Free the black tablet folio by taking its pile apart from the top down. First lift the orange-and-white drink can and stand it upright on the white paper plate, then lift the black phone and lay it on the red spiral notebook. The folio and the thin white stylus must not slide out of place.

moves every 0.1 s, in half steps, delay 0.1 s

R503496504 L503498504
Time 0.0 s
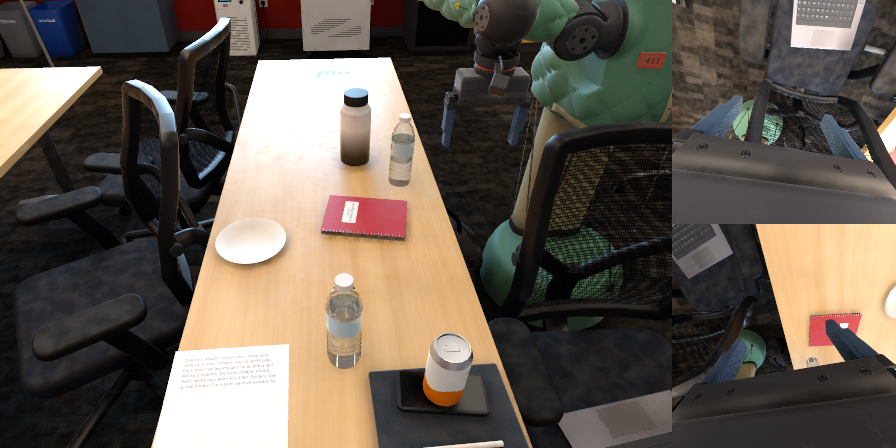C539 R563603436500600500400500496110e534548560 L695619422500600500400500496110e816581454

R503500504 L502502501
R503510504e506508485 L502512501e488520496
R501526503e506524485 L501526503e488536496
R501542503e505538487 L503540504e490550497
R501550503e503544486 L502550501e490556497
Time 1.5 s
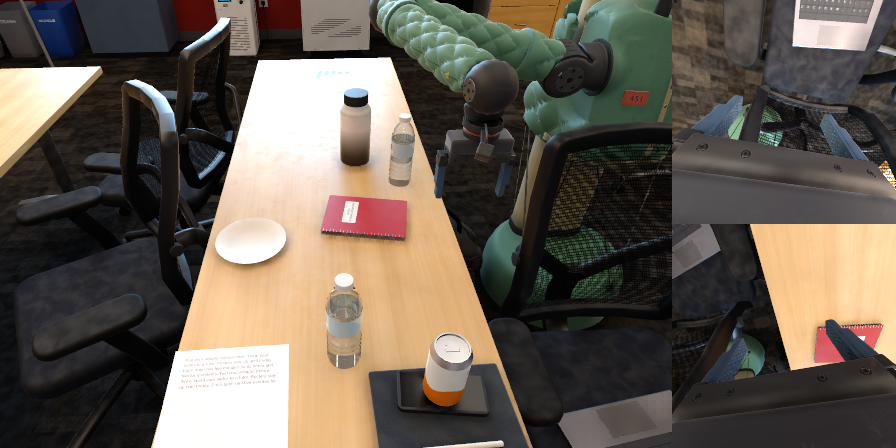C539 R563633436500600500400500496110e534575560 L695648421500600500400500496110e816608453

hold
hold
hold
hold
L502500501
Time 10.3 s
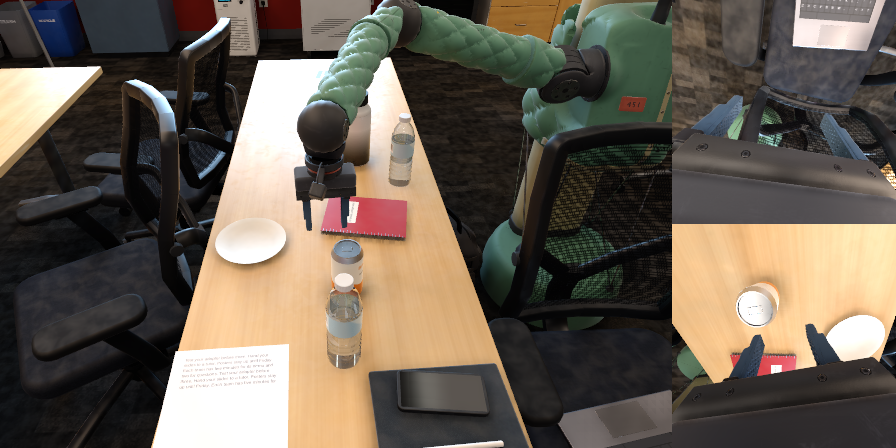C539 R494645427500600500401500486069e537579547 L695650421500600500400500496110e816612454

R538500479498490499522
R524502488
R513500496 L501498503
hold
hold
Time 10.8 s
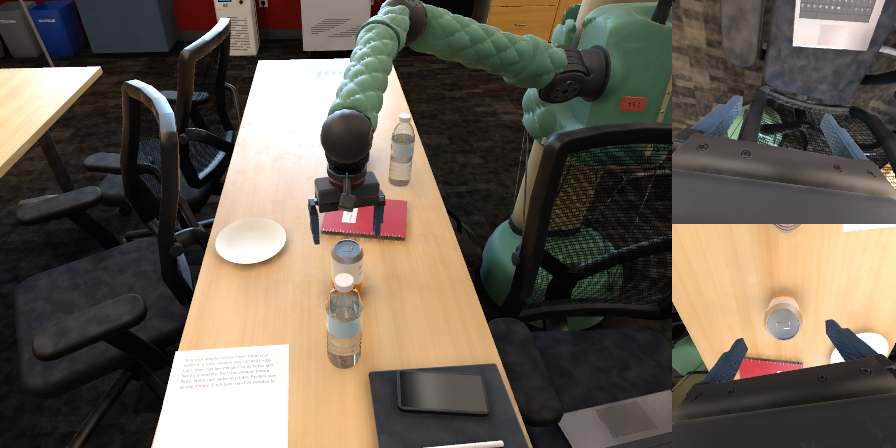C539 R503646421500600500402500478110e538577544 L695650421500600500400500496110e816612454

hold
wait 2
R502492505
R503490508
hold
hold
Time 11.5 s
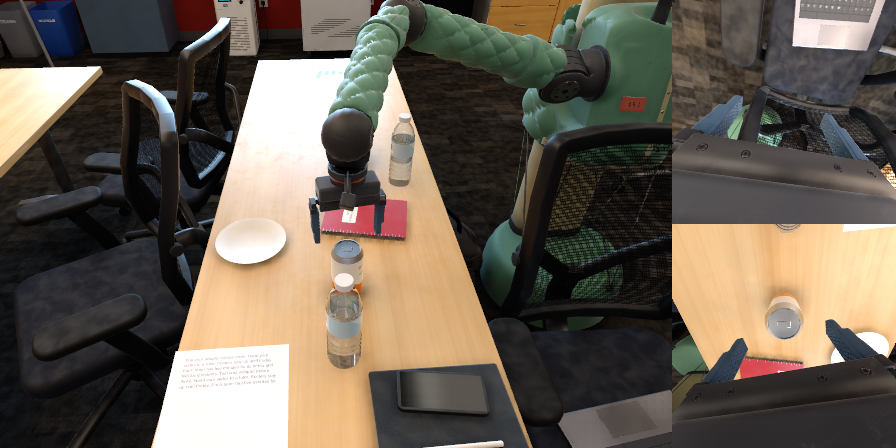C539 R503646422500600500402500478110e538577544 L695650421500600500400500496110e816612453

hold
R504508502
R504524500
R502544501
R502560501e502518470
R501570503
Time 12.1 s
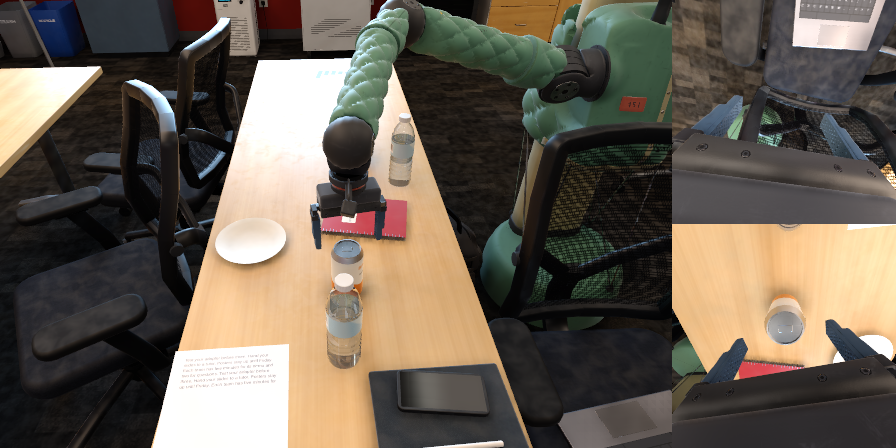C539 R504651421500600500402500478110e538579544 L695650421500600500400500496110e816612453

R503564504
R502548505 L504496502
R503530504499500502460
R503514504499500502460
R503502504500500500460
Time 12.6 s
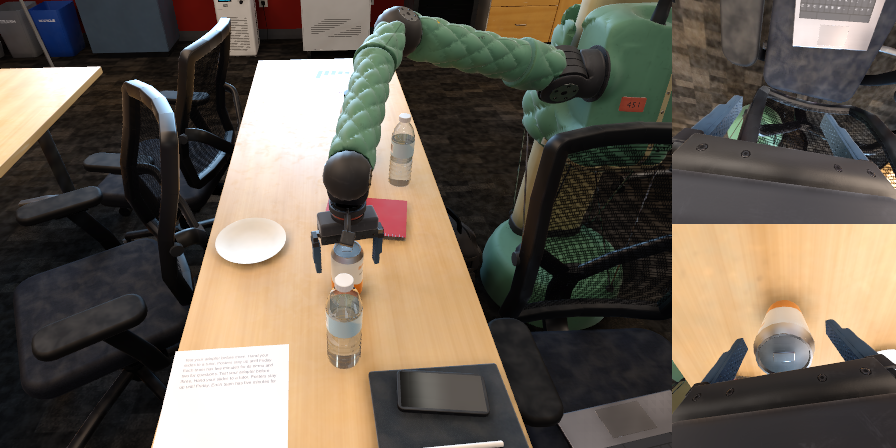C539 R503667422500600500402500478110e537584542 L695650421500600500400500496110e816612454

R501496503500500500460
R501496503500500500480
hold
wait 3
R503478504
R503458504
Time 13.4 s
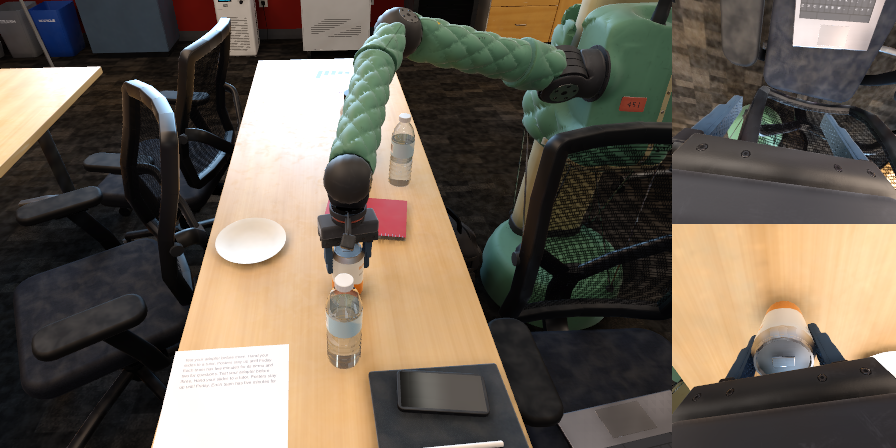C539 R503667422500600500402500478065e537584542 L695650421500600500400500496110e816612454

R500426504
R494406511
R471410525e508480497
R446428544e502490505
R424460555
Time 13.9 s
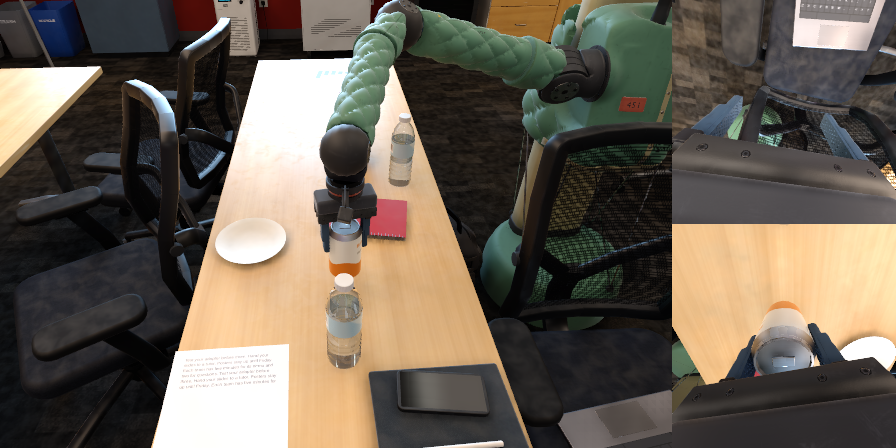C539 R501651423500600500402500478065e537580545 L695650421500600500400500496110e816612454

R416482562 L499498502
R412494565
R414494566
R413490568 L504496502
R416492567
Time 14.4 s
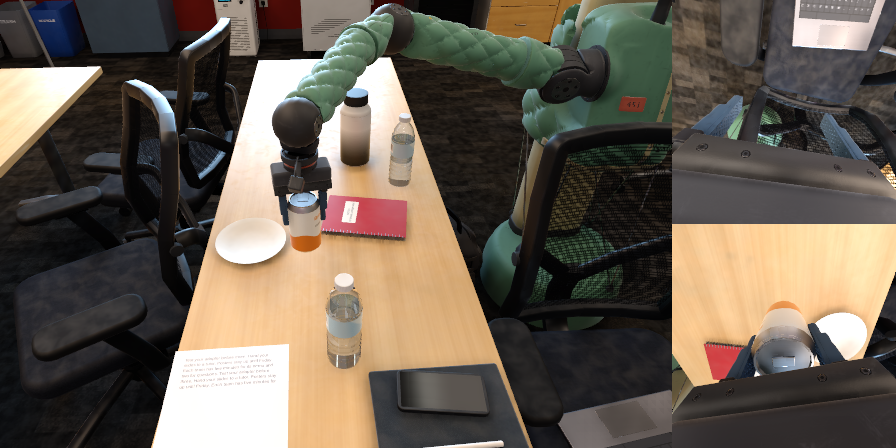C539 R479647438500600500402500478065e533585554 L695651421500600500400500496110e816612454

R413490568e496518491
R416494567e498514486
R416492567e499514479
R419498564e499518475
R437516553e498522474
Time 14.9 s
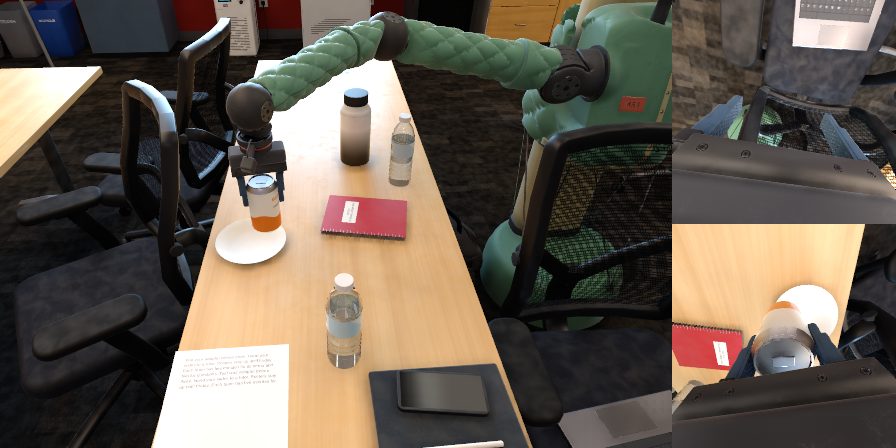C539 R456647453500600500402500478065e531591557 L695650421500600500400500496110e816613454

R463536537e496526478
R484536521e498522478
R499524511e499514479
R506508505
hold
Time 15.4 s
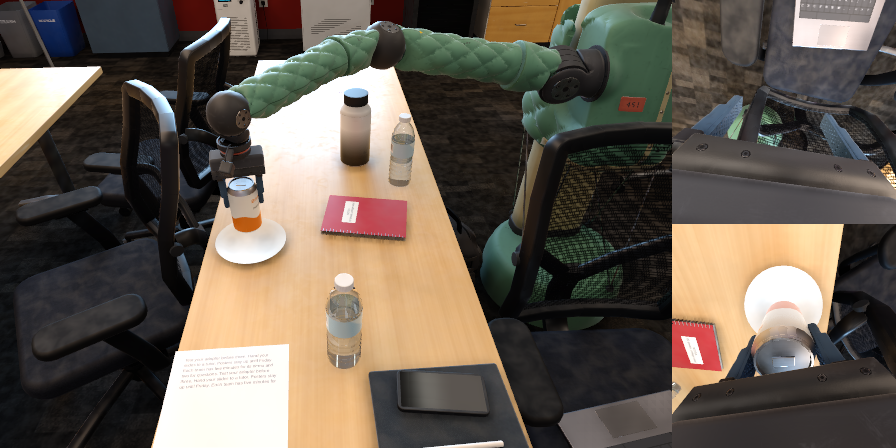C539 R445655461500600500402500478065e530596557 L695651421500600500400500496110e816613454

hold
hold
R505510507
R505528507
R507540508
